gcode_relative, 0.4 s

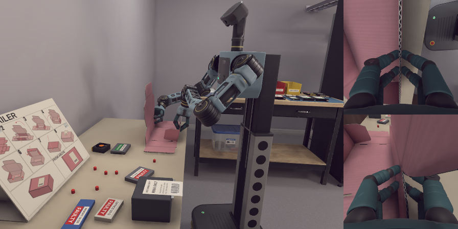R 484 -176 51, 33 87 -37, 94 -32 9, 0, tips 19 -6 128, 19 7 129, -19 4 129, -19 -9 129. L 336 -18 49, 21 -6 -98, -97 15 -21, 0, tips 19 7 131, 19 -7 131, -19 -7 130, -19 6 131. Base. Camera 497 1248 464, -9 -96 -25, -100 8 3

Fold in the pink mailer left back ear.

T1 G91 G1 X0.3 Y-0.1 Z-0.2
T2 G91 G1 X0.3 Y-0.1 Z-0.1 A0.0 B0.0 C0.0 S24.4
T2 M100 (thumb) 0.0 23.0 2.4
T2 M100 (index) 0.0 -28.2 4.6
T2 M100 (middle) 0.0 -26.4 4.9
T2 M100 (ring) 0.0 26.9 4.1
